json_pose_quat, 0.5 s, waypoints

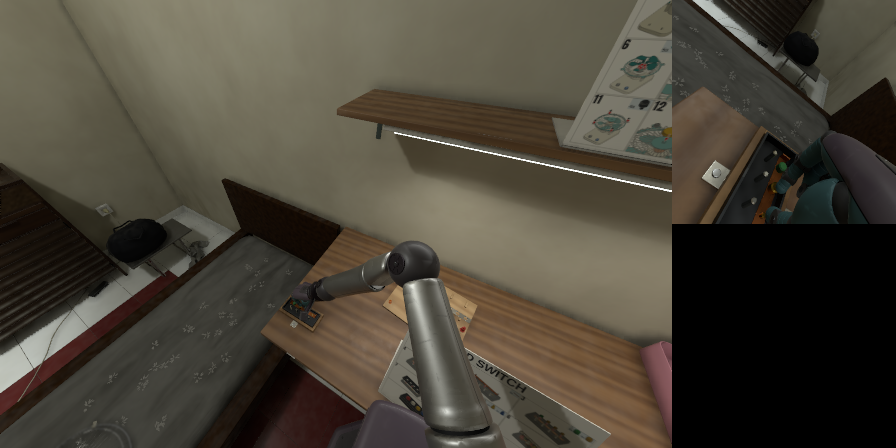R 306 534 41, 0 0 -100, -2 100 0, 6, tips 15 31 124, 15 62 126, 6 43 74, -10 40 66, -21 40 59. Base. Camera 13 200 896, 62 38 -69, 52 -85 0
{"arm": {"position": [0.306, 0.534, 0.041], "rotation": [0.000, -0.010, 1.000, 0.000], "gripper": 0.006, "thumb": [0.015, 0.031, 0.124], "index": [0.015, 0.062, 0.126], "middle": [0.006, 0.043, 0.074], "ring": [-0.010, 0.040, 0.066], "little": [-0.021, 0.040, 0.059]}, "base": [0.000, 0.000, 0.000]}

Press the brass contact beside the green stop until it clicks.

{"arm": {"position": [0.306, 0.537, 0.025], "rotation": [0.000, -0.010, 1.000, -0.002], "thumb": [0.015, 0.031, 0.125]}}
